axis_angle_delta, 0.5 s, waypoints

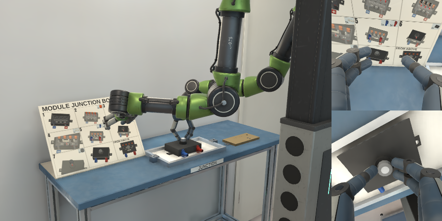R 508 43 933, -3 -9 -100, -33 -94 9, 23, tips 0 -24 146, 12 16 146, -12 17 146. L 502 404 1061, 82 -3 -57, -3 -100 0, 50, tips 0 34 146, 12 -33 146, -12 -32 147. Base. Camera -659 1017 1434, 78 -58 -24, -60 -80 0

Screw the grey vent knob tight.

right position: -0.1 0.0 0.1; rotation: 0.00 0.00 1.00 61.0; gripper: 3.3; thumb: 0.0 -0.2 -0.1; index: 0.0 0.8 0.0; middle: 0.0 0.6 0.0
left position: -0.1 -0.1 0.1; rotation: -0.07 -0.98 -0.16 0.2; gripper: 5.0; thumb: 0.0 0.0 0.0; index: 0.0 0.0 0.0; middle: 0.0 0.0 0.0
base: 0.0 0.0 0.0
